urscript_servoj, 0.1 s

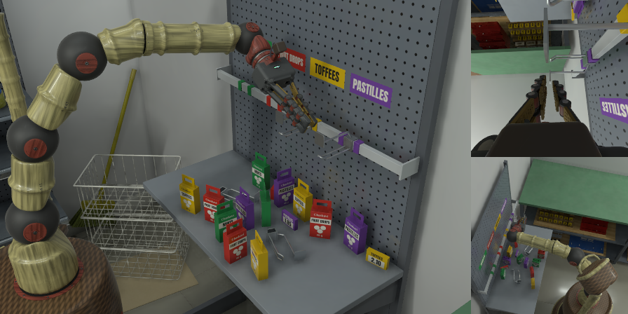R joints -26 13 16 70 -61 78 -87, 721 76 394, 50 -71 -51, 82 58 -1, 13. Torso joints 17. Base. Camera 604 -994 924, -4 86 -51, 100 3 -4
servoj([-0.4551, 0.2242, 0.2868, 1.2143, -1.0591, 1.3558, -1.5160])
rq_move(230)
set_torso([0.017])
set_base([0.000, 0.000, 0.0000])

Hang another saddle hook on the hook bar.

servoj([-0.4942, 0.1543, 0.2917, 1.2722, -1.0117, 1.3835, -1.5076])
rq_move(153)
